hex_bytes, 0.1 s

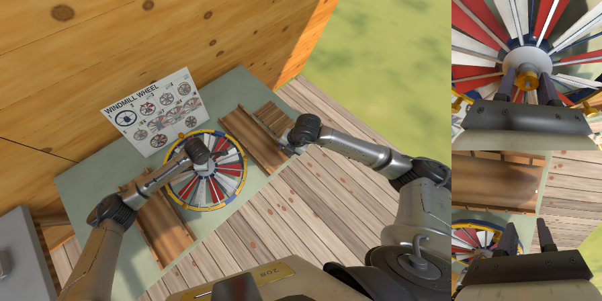R 253 608 243, -1 100 0, 83 1 -56, 37. L -101 696 204, 1 100 0, 4 0 -100, 40. Base. Head -15 69. Camera 802, 0 93 36, 100 0 0

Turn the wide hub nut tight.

8008008008008008009C3800800800800800800FF5800800800800800
